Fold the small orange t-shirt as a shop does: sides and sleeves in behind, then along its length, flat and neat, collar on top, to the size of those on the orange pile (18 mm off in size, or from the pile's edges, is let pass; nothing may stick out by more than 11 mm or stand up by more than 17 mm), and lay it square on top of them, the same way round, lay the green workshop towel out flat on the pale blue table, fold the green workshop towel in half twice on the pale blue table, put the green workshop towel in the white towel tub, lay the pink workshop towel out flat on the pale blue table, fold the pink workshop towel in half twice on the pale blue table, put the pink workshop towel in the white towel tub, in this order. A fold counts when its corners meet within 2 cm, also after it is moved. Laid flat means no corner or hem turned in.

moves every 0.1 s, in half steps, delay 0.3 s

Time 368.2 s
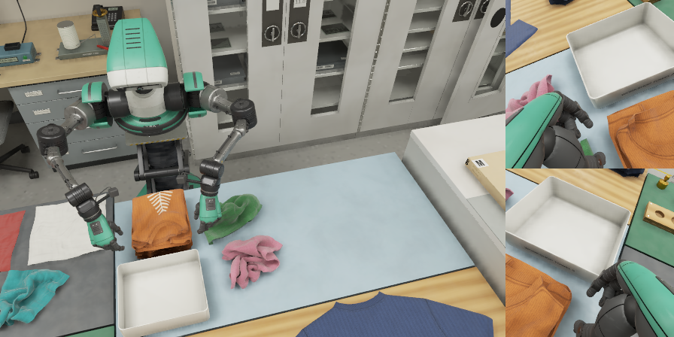C546 R388791452524592532526526407023t515521624i515573625m506544574r490540566l478539559e319747528 L451791470463592515474475593023t515480624i515426626m507456574r490460566l479461559e492747566

R494460513489500498500t500499500 L501462515490502495500i500498500
R495462515489500498500t500499500 L499462515490502495500i500499500
R495466517489500500500t500499500i500501500e472480517 L497464516490502497500i500499500
R497470516491500499500t500499500e481482511 L497470514492500496500
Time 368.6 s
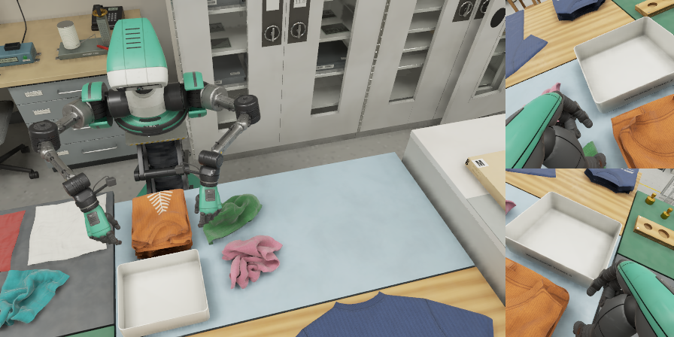C546 R387784454525594523526517405025t515519624i515575626m506544574r490540566l478539559e313744530 L452784472467594507473483595025t515481624i515425626m507456574r490460566l479461559e495745571

R498478511e486488509 L498478511495500498500
R498490507497500499500e491492505 L498488507
Re495496504
hold
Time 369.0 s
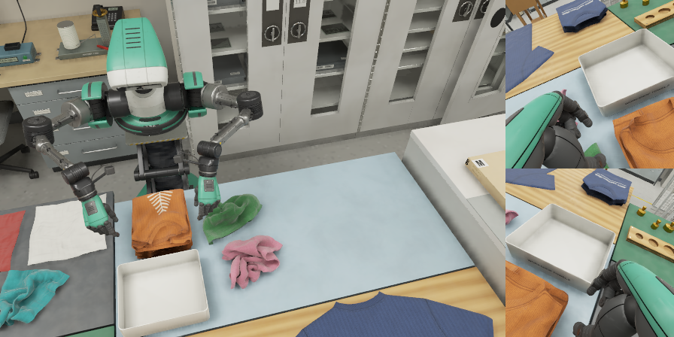C546 R386778457526595517526510404026t515518624i515576626m506544574r490540566l478539559e308740533 L452778474469595502474490596026t515481624i515425626m507456574r490460566l479461559e498743574

hold
hold
hold
R500496500
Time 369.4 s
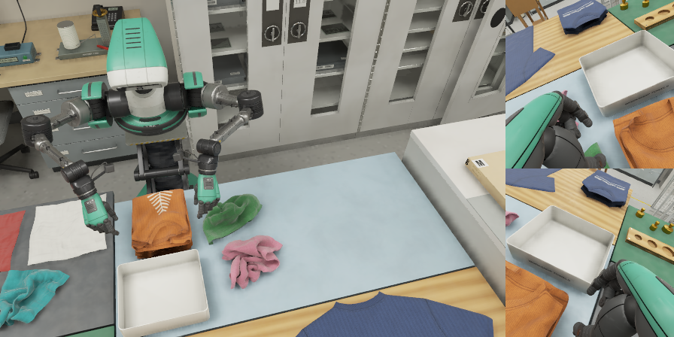C546 R386778457526595517526510404026t515518624i515576626m506544574r490540566l478539559e308740533 L452778475469595502474490596026t515481624i515425626m507456574r490460566l479461559e498742574

hold
R500498500
hold
hold
Lt505499501i500496500m500500501
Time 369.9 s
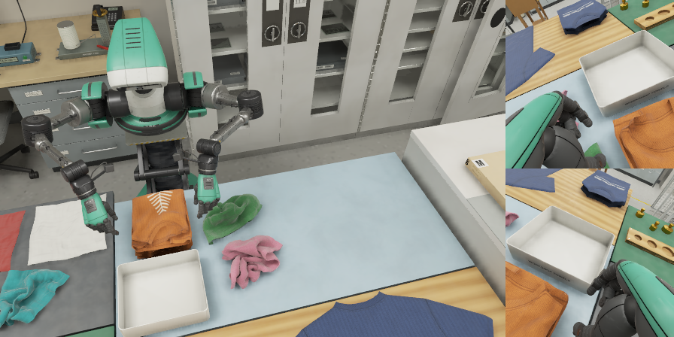C546 R386778457526595517526510404026t515518624i515576626m506544574r490540566l478539559e308740533 L452778475469595502474490596026t515481624i515425626m507456574r490460566l479461559e498742574

Lt529484498i501477498m499501515r500501505l500500502
Lt549463486i504458490m497471545r498491535l500501514
Lt546444468i508447478m497418543r493449553l493480540
Lt518437457i508460478m499400511r493405529l481438537
Lt490449463i508478483m501428484r495414498l480419507
Lt488474481i505490490r499453482l486443486
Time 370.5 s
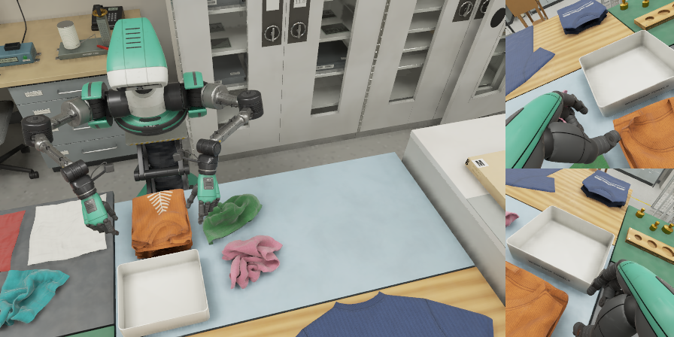C546 R386778457526595517526510404026t515518624i515576626m506544574r490540566l478539559e308740533 L452778475469595502474490596029t565447611i519381616m503424623r488448606l479460580e498742574

Lt488490494m500490491r500486490l499480488
Lt494497499m500494493r500492492l501493493
L498500505497500499500r500494494
L492502512495500498500
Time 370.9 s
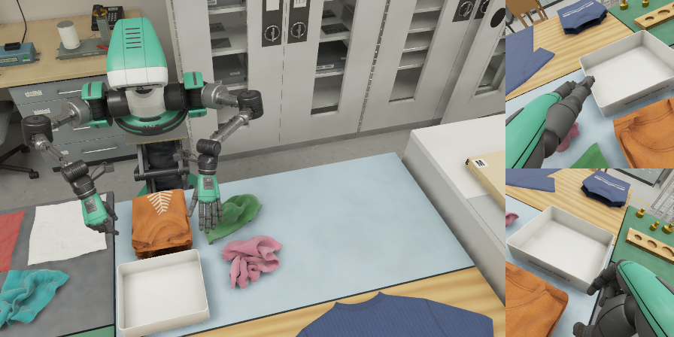C546 R386778457526595517526510404026t515518624i515576626m506544574r490540566l478539559e308740533 L452778475469595502474490596029t560398575i527357597m504351607r483361604l459382590e498742574

L482506520493500494500e509492514
L474510527490500489500e509488518
L467512531488498485500
L464518537486498486500
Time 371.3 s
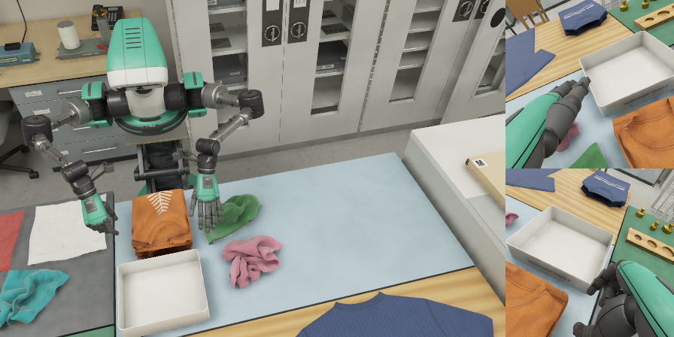C546 R386778457526595517526510404026t515518624i515576626m506544574r490540566l478539559e308740533 L450779476471596499474493596029t555396574i527357597m504347602r483355598l460377585e499742576

L463520533486498484500
L467524531486498484500
L466526530486498484500
L467526527486500484500
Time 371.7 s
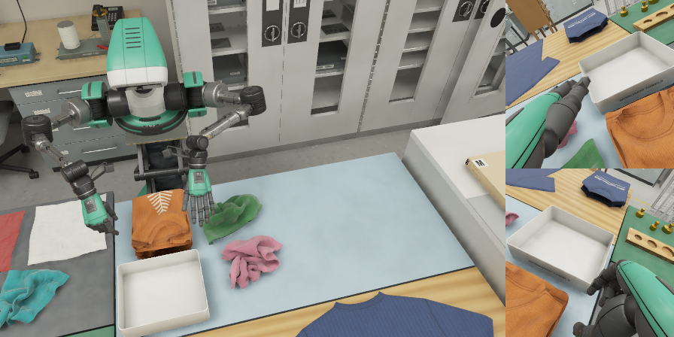C546 R386778457526595517526510404026t515518624i515576626m506544574r490540566l478539559e308740533 L444782483481598489472505596029t555396574i527356597m504347602r483355598l460377585e501741579

L468528524485500482500
L472530521485498482500
L474532516486498484500
L473532514486498484500e480500475
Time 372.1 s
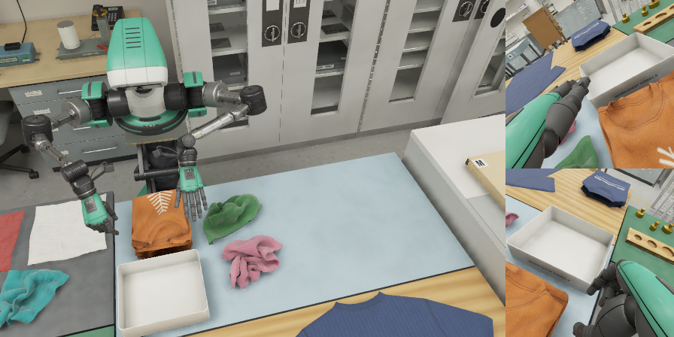C546 R386778457526595517526510404026t515518624i515576626m506544574r490540566l478539559e308740533 L438787488492597479473518594029t555396574i527356597m504347602r483355598l460377585e500741578

L476532509486500484500e478494476
L477532506485498482500e476498468
L479536501486498484500
L478540499483500489500
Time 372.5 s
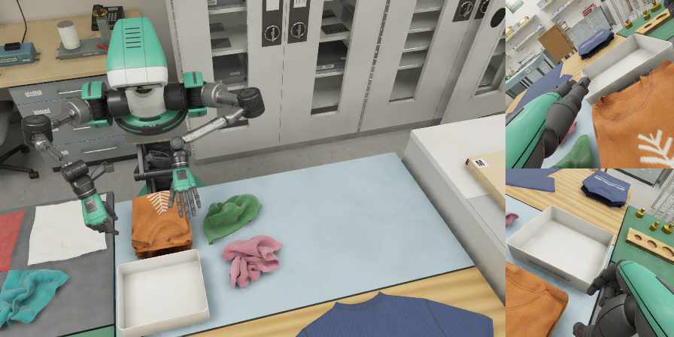C546 R386778457526595517526510404026t515518624i515576626m506544574r490540566l478539559e308740533 L433793490503595468474531591029t556396574i527356597m504347602r483355598l460377585e497740574

L482542498481500494500
L485544499481500494500
L489540493485500495500
L497536486490500497500e485516482
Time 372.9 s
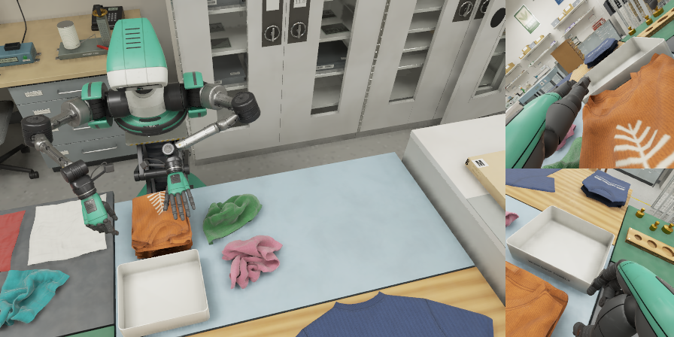C546 R386778457526595517526510404026t515518624i515576626m506544574r490540566l478539559e308740533 L429801490511590458477544587029t555396574i527356597m504347602r483355598l460377585e493744568

L506530475
L509526467
L510522464
L508516465
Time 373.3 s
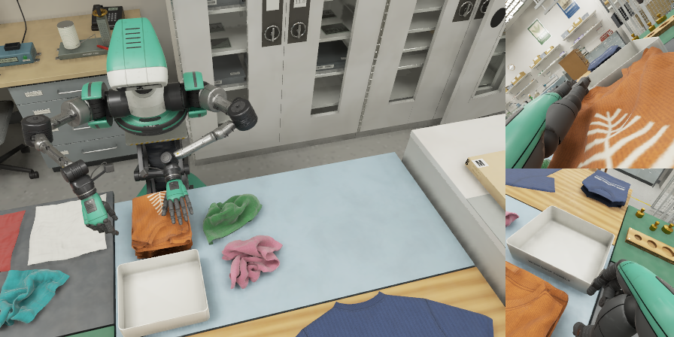C546 R386778457526595517526510404026t515518624i515576626m506544574r490540566l478539559e308740533 L429808487513586451478551583029t556396574i527356597m504347602r483355598l460377585e490748564

L509510471
L505506479
L503502486
Le494496496
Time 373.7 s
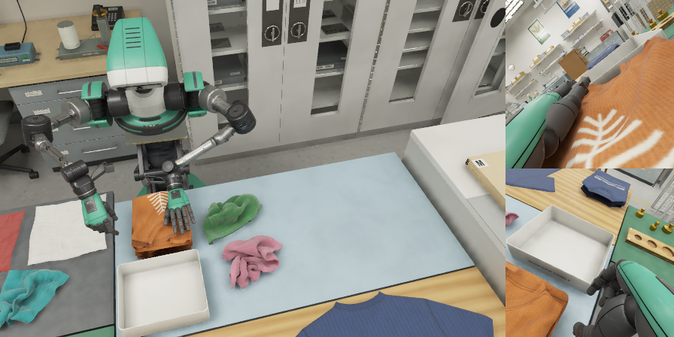C546 R386778457526595517526510404026t515518624i515576626m506544574r490540566l478539559e308740533 L430812480513586451478550583029t556396574i527356597m504347602r483355598l460377585e489751563

hold
hold
hold
hold
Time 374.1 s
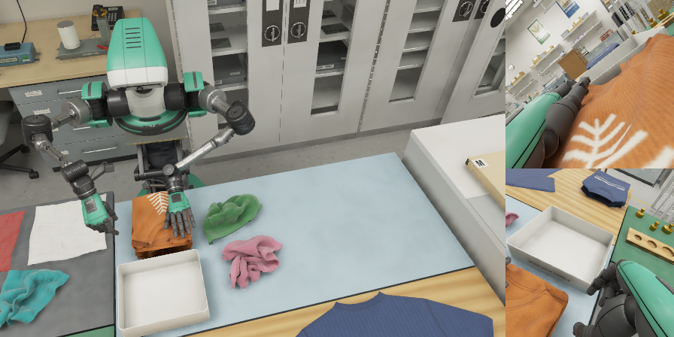C546 R386778457526595517526510404026t515518624i515576626m506544574r490540566l478539559e308740533 L431812478513586451477551583029t555396574i527356597m504347602r483355598l460377585e488750562

L500504500
L500512500
L500516500
L500514500
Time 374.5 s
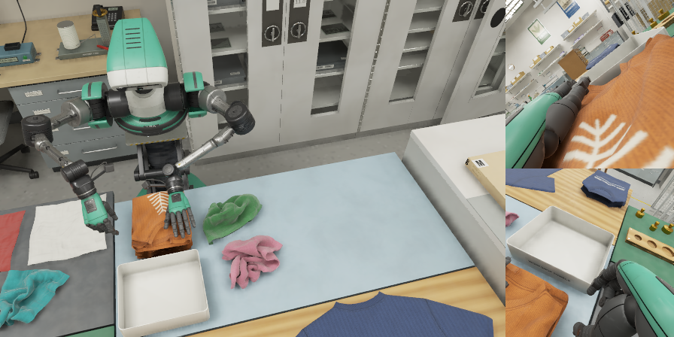C546 R386778457526595517526510404026t515518624i515576626m506544574r490540566l478539559e308740533 L431813478513586451477551583029t556396574i527356597m504347602r483355598l460377585e488750562

L500512500
L500514500
L502516499
L502514499
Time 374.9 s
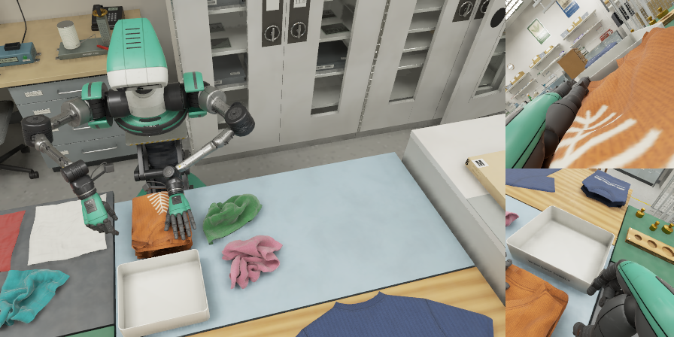C546 R386778457526595517526510404026t515518624i515576626m506544574r490540566l478539559e308740533 L431816478513586451477551583029t556396574i527356597m504347602r483355598l460377585e487752561

L500510500
L500508500
L500508500
L500508500
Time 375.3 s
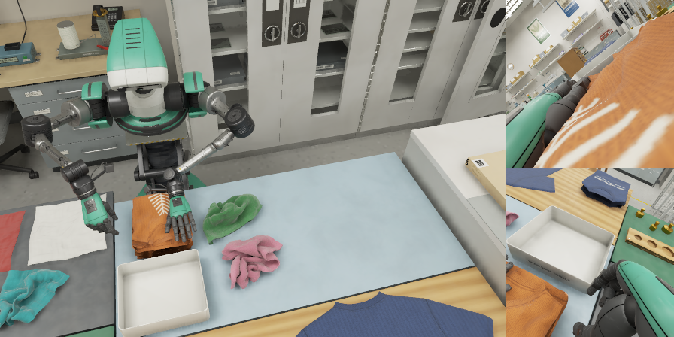C546 R386778457526595517526510404026t515518624i515576626m506544574r490540566l478539559e308740533 L431818477513586451477551583029t556396574i527356597m504347602r483355598l460377585e487754561

L500510500
L500510500
L500508500
L500508500
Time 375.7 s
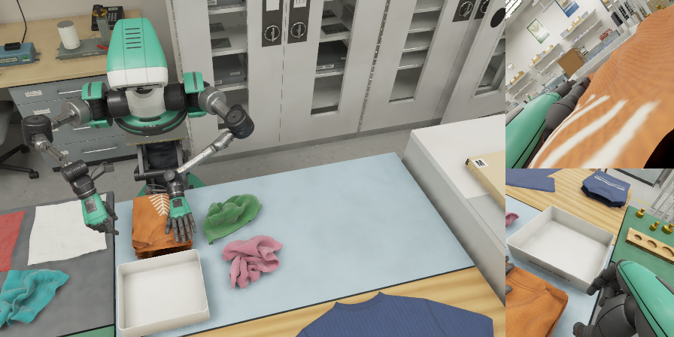C546 R386778457526595517526510404026t515518624i515576626m506544574r490540566l478539559e308740533 L431820477513586451477551583029t555396574i527356597m504347602r483355598l460377585e487755561

L502508499
L502508499
hold
L500504500
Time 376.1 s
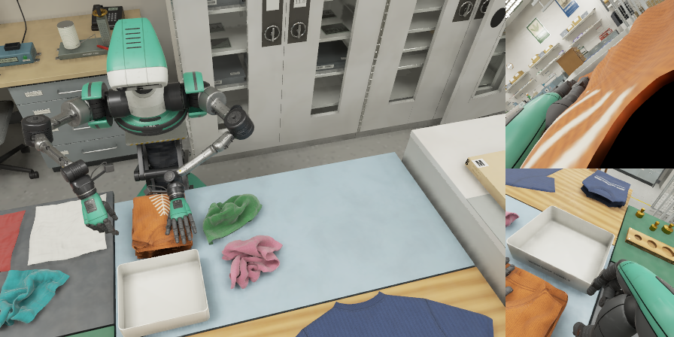C546 R386778457526595517526510404026t515518624i515576626m506544574r490540566l478539559e308740533 L431821478512586451477550583029t555396574i527356597m504347602r483355598l460377585e487756560

hold
hold
hold
hold
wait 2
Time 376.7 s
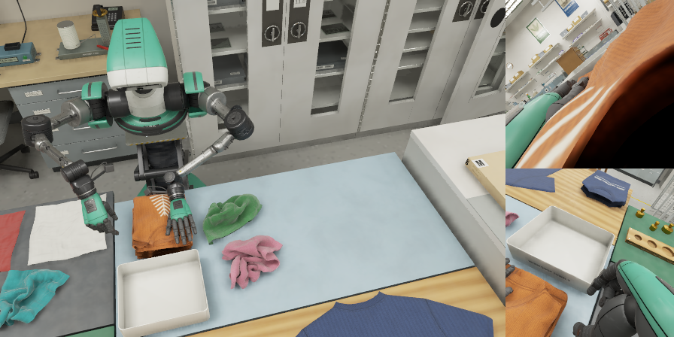C546 R386778457526595517526510404026t515518624i515576626m506544574r490540566l478539559e308740533 L431822477512586451477550583029t555396574i527356597m504347602r483355598l460377585e487756560

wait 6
Lt499500500
hold
Lt499500500
Lt499500500
Lt498500500
Lt497499500
Lt497499501
Lt499500500
Lt499500500
hold
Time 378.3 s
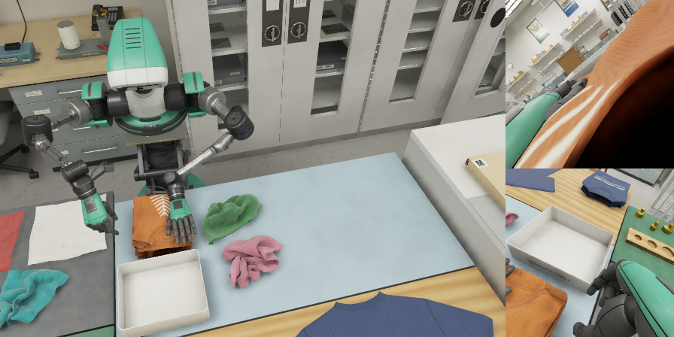C546 R386778457526595517526510404026t515518624i515576626m506544574r490540566l478539559e308740533 L431822477512586451477550583029t552395574i527356597m504347602r483355598l460377585e487756560

Lt501500500
hold
hold
Lt499500500
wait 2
Lt499499500
Lt499499500
Lt499500500
Lt501501500
hold
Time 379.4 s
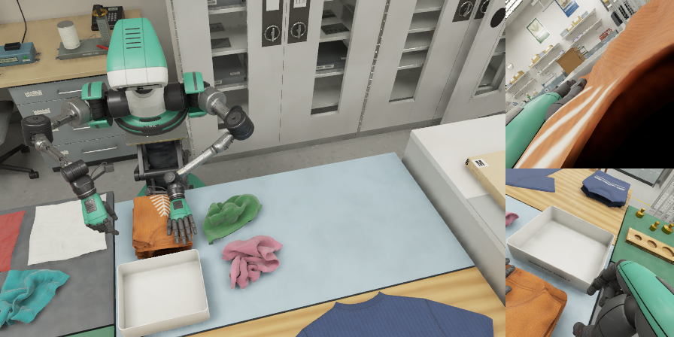C546 R386778457526595517526510404026t515518624i515576626m506544574r490540566l478539559e308740533 L431822477513586451477550583028t550394574i527356597m504347602r483355598l460377585e487756560

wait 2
L500504500
L500506500
L500508500t500500501
L500508500
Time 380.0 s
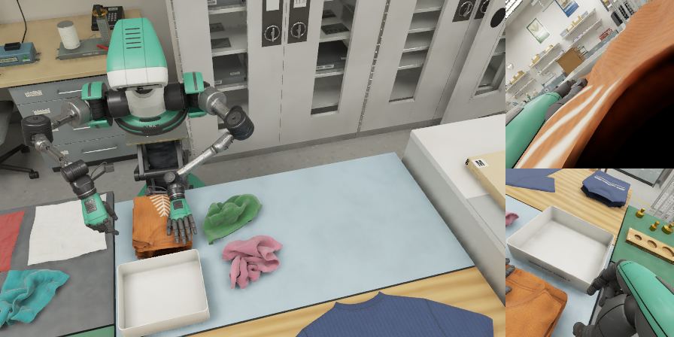C546 R386778457526595517526510404026t515518624i515576626m506544574r490540566l478539559e308740533 L431822477513586451477550583028t551395574i527356597m504347602r483355598l460377585e487756560

L500508500
L500508500
L500510500
L500510500
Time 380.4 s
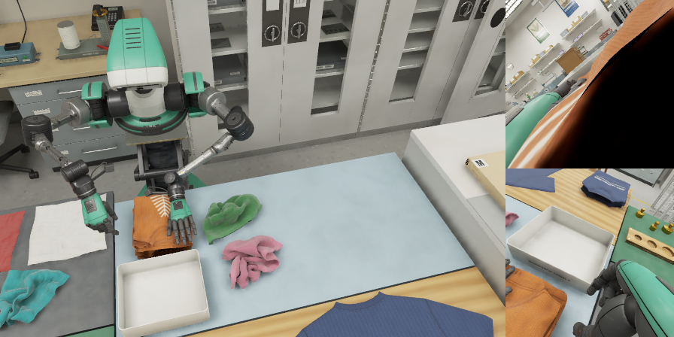C546 R386778457526595517526510404026t515518624i515576626m506544574r490540566l478539559e308740533 L431823477513586451477551583028t551395575i527356596m504347602r483355598l460377585e487757560

hold
L500508500
L500510500
L500510500
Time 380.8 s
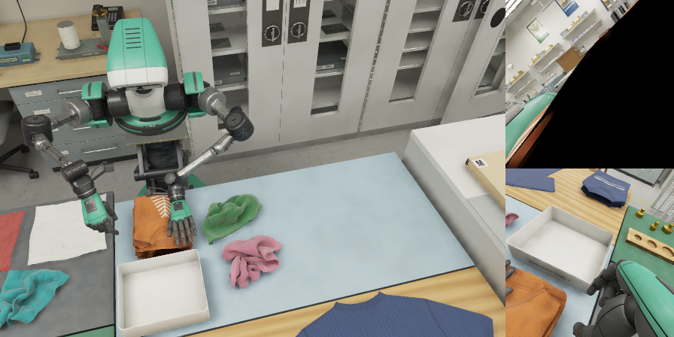C546 R386778457526595517526510404026t515518624i515576626m506544574r490540566l478539559e308740533 L431824477512586451477550583028t551395575i527356596m504347602r483355598l460377585e487757560

L500510500t500500499i500501501
L500510500
L500510500r500500499
L500510500
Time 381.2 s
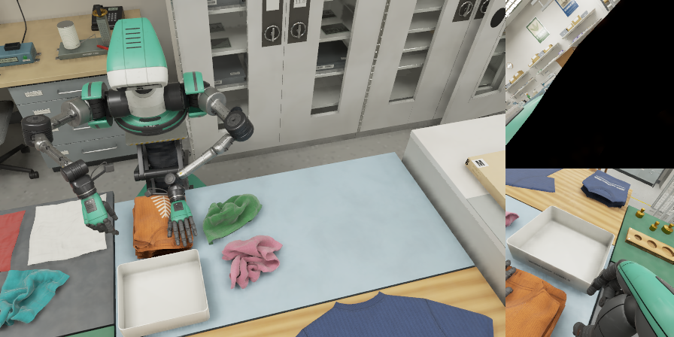C546 R386778457526595517526510404026t515518624i515576626m506544574r490540566l478539559e308740533 L431824477512586451477550583028t551395574i527356597m504347602r483355598l460377585e487758560

L500510500t501500501
hold
Lt499500501r500500501
Lt500501501
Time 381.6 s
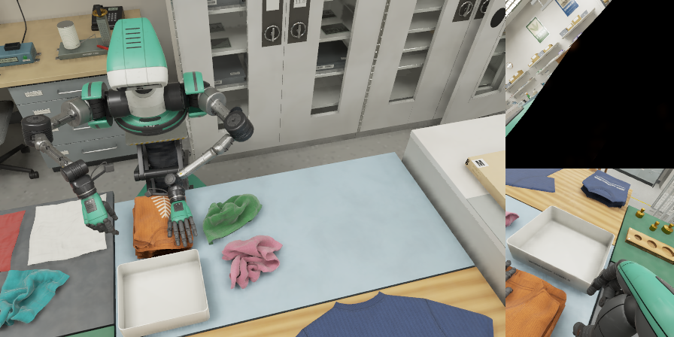C546 R386778457526595517526510404026t515518624i515576626m506544574r490540566l478539559e308740533 L431825477512587451477550583028t551395573i527357597m504347602r483355597l460377585e486758560

Li499500500
hold
Lt500500501
L500498500500500500500
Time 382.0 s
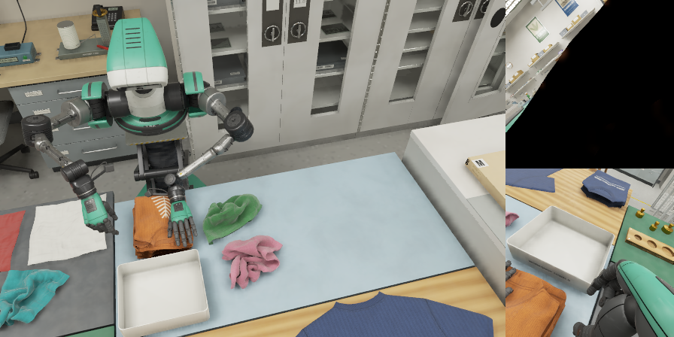C546 R386778457526595517526510404026t515518624i515576626m506544574r490540566l478539559e308740533 L431825477512587451477550583028t551395574i526357597m504347602r483355597l460377585e486758560

L500492500499500498500
L500484500i501500500
L500472500497500497500t500501500
L500454500t501501499
L501446502e508470510
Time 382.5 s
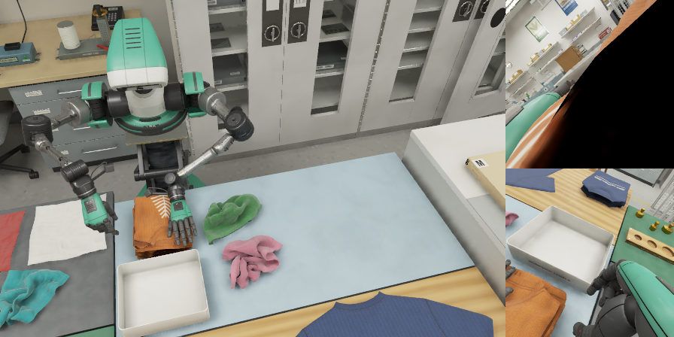C546 R386778457526595517526510404026t515518624i515576626m506544574r490540566l478539559e308740533 L431823477513587452477550584028t551395575i526357597m504347602r483355598l460377585e487757560

L499446503t502500500e505468509
L499454503
L498462507t501500500
L496470518t502500500
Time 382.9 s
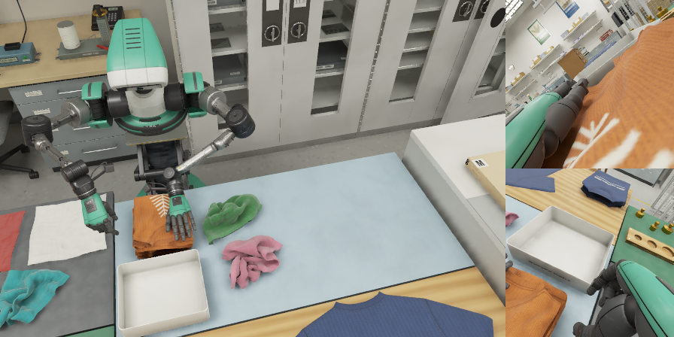C546 R386778457526595517526510404026t515518624i515576626m506544574r490540566l478539559e308740533 L431814478513586451478551583029t553396574i527357597m504347602r483355598l460377585e488752562

L491476533
L488480549e510488511
L485484559e509484512
L484490561
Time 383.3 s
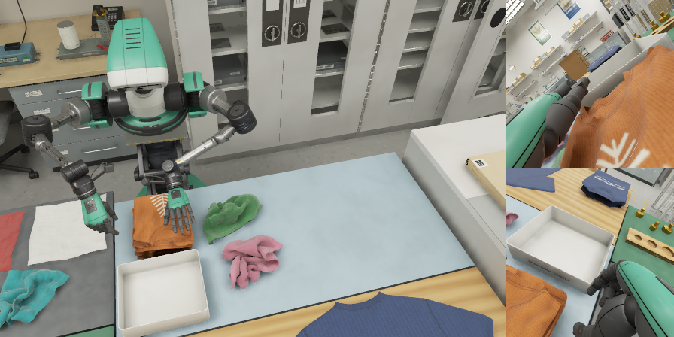C546 R386778457526595517526510404026t515518624i515576626m506544574r490540566l478539559e308740533 L430807481513586451478551583029t555396574i527357597m504347602r483355598l460377585e490750564

L484492561
L485500559504500499500
L486500554504500500500e503494503
L485502550507500502500e498492501
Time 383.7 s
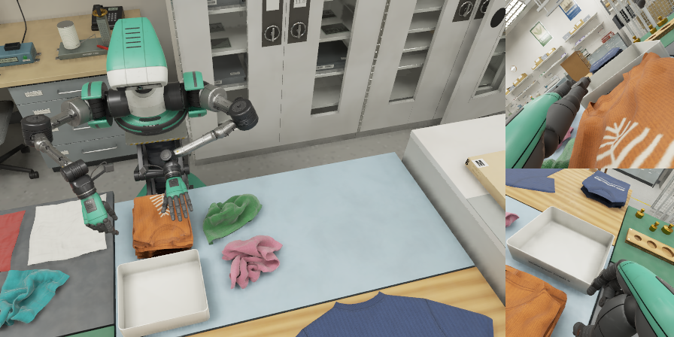C546 R386778457526595517526510404026t515518624i515576626m506544574r490540566l478539559e308740533 L427805493513586450478552583029t555396574i527357597m504347602r483355598l460377585e492748566

L485504550
L486502548504500500500
L488508543504500500500
L491506533504500500500
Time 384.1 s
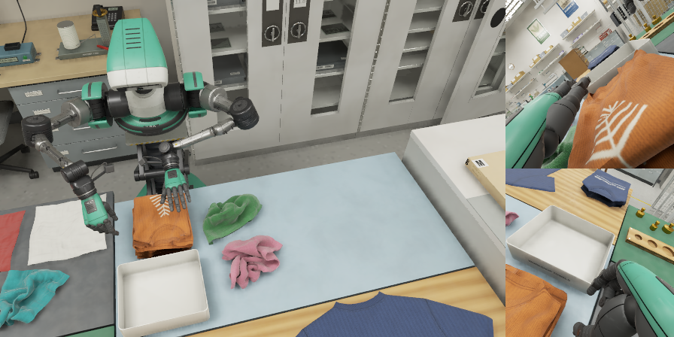C546 R386778457526595517526510404026t515518624i515576626m506544574r490540566l478539559e308740533 L424805503513587453478549584029t555396574i527357597m504347602r483355598l460377585e492747566

L493506522
L496502512503500501500
hold
hold
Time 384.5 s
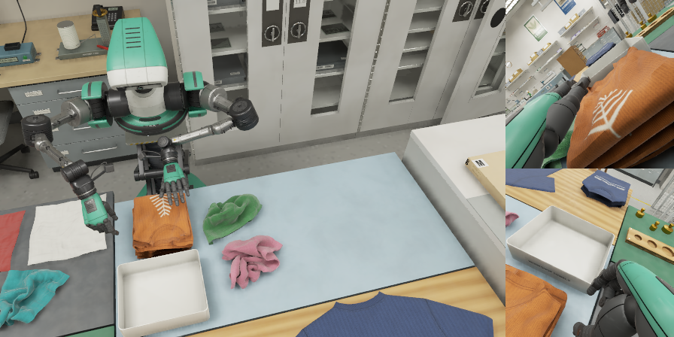C546 R386778457526595517526510404026t515518624i515576626m506544574r490540566l478539559e308740533 L423806511513588455477547585029t555396574i527357597m504347602r483355598l460377585e492748566

hold
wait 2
R496498501 L495496493
R494494500498500501500 L489492487e486488490
R488492502496500500500 L481490477
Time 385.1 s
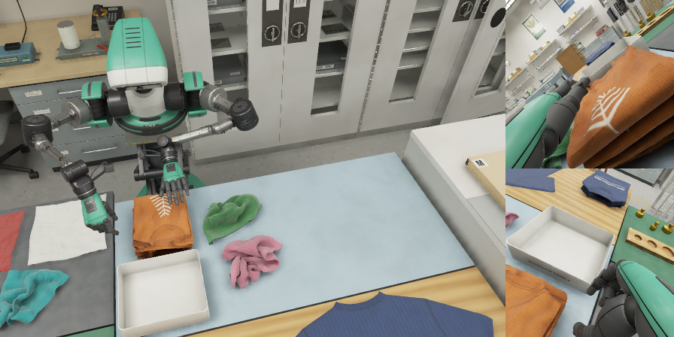C546 R386778457526595517526510404026t515518624i515576626m506544574r490540566l478539559e308740533 L422807511512589456477546586029t555396574i527357597m504347602r483355598l460377585e492748566

R484490504496500500500 L474488471497500499500
R481486505495500498500 L470486464
R481484507495500498500 L468486460
R477484508493500498500 L467490457
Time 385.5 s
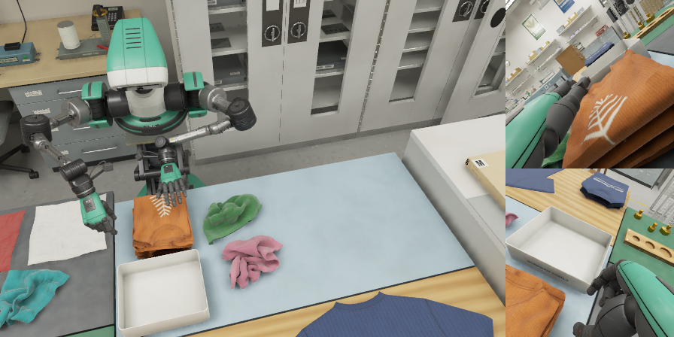C546 R384777457526595515526508404026t515518624i515576626m506544574r490540566l478539559e306740534 L419805507512589455477546586029t555396574i527357597m504347602r483355598l460377585e488747563

R478482510494500500500 L468494459
R476480511496500500500 L468494459497502499500e462498478
R476480511495502498500 L470496458e467498480
R476480511495500498500 L469498456e463498480
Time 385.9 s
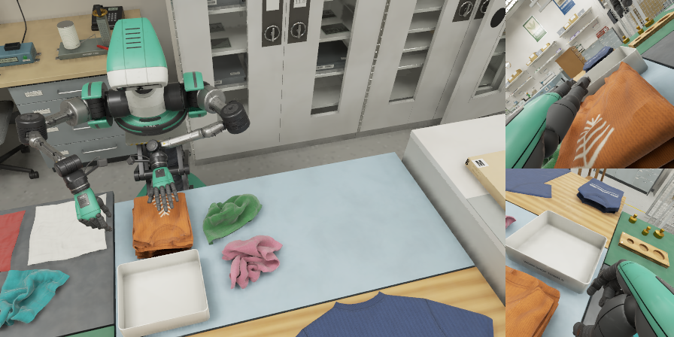C546 R380774458527596511526503404026t515518624i515576626m506544574r490540566l478539559e301739537 L412803499512588455477547586029t555396574i527357597m504347602r483355598l460377585e482747558

R474480512495500498500 L467502457498500501500
R472476517496500500500 L465504457496500500500
R472474521496500500500 L461510459
R470472524496500500500 L463514458496500500500
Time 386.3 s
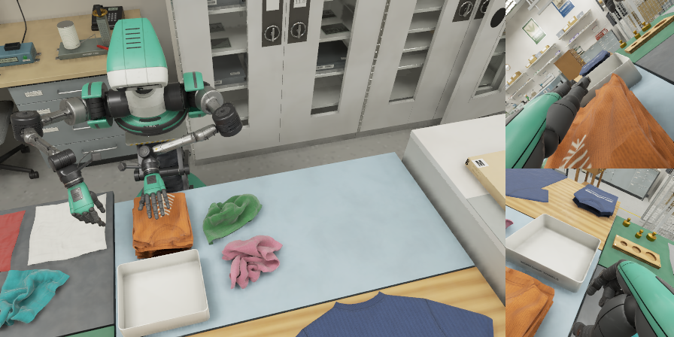C546 R375770460529596507526500403026t515518624i515576626m506544574r490540566l478539559e296739540 L406803490513588454478548585029t555396574i527357597m504347602r483355598l460377585e474747554

R470474522496500500500 L471516457
R473478520496500500500 L484520457
R476480517496500500500 L496524459498500501500e480512492
R482482515496500500500 L504526464
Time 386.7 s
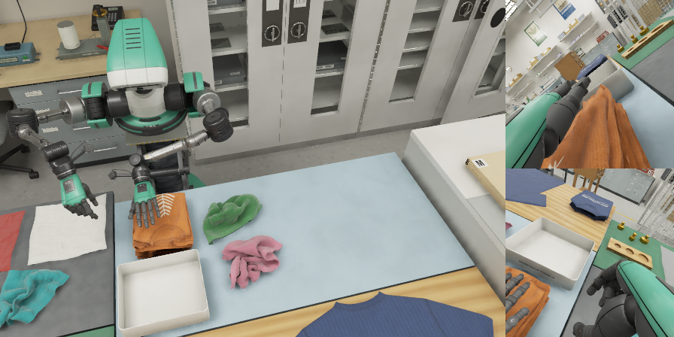C546 R370765464529596504525496403027t515518624i515576626m506544574r490540566l478539559e290739544 L399805481513587452478550584029t555396574i527357597m504347602r483355598l460377585e466751550

R483484513 L508526469
R489490510497500499500 L506524476
R491492505 L504518482
L503510490
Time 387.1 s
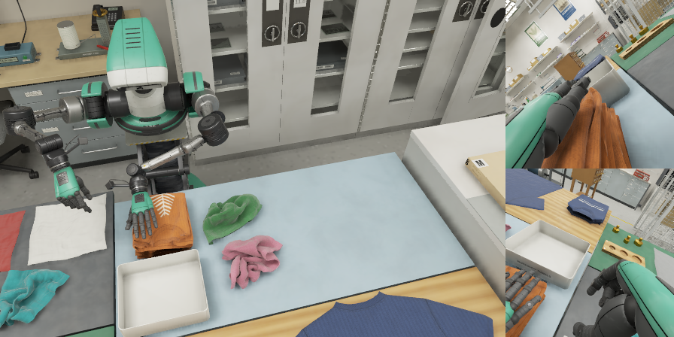C546 R365761467530596501525493403027t515518624i515576626m506544574r490540566l478539559e286740548 L399811474513587452478550584029t555396574i527357597m504347602r483355598l460377585e463754549

hold
L502498499498500501500
hold
hold
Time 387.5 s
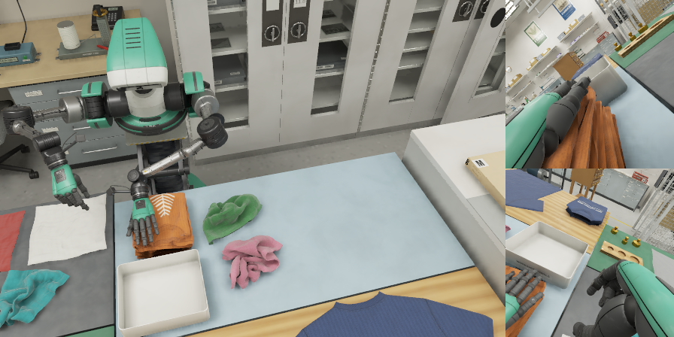C546 R364760468530595500525492404027t515518624i515576626m506544574r490540566l478539559e284740549 L399813471513587452478550584029t555396574i527357597m504347602r483355598l460377585e462755548

hold
R501500502
hold
hold
R500500500
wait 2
L500502500
L500506500
L500514500
